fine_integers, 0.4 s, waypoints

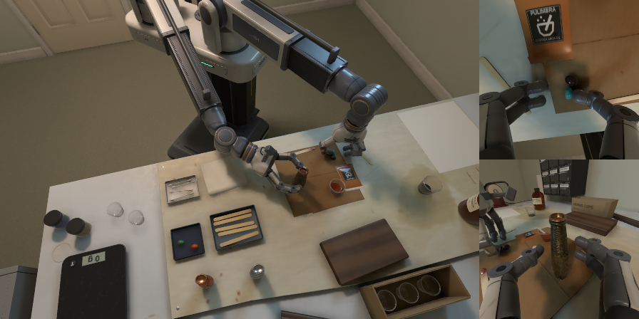R 382 615 56, -10 97 -22, 99 11 1, 47, tips 0 -32 146, 12 32 146, -12 32 146. L 210 681 9, 0 0 -100, 53 -85 1, 35, tips 0 27 130, 12 -25 131, -12 -26 131. Camera 734 647 728, -41 -28 -87, -52 85 -3
38177,61537,5632,-12770,-14268,-10331,4694,0,-3229,14585,1151,3175,14639,-1152,3173,14648,20972,68073,922,30153,8614,40,3515,0,2665,12963,1151,-2542,13097,-1151,-2579,13096

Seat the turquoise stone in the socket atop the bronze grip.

38176,61536,5628,-12771,-14268,-10331,4746,0,-3292,14601,1152,3073,14593,-1151,3192,14654,20464,68948,1414,30160,8607,39,3489,0,2683,12961,1151,-2527,13060,-1152,-2609,13107
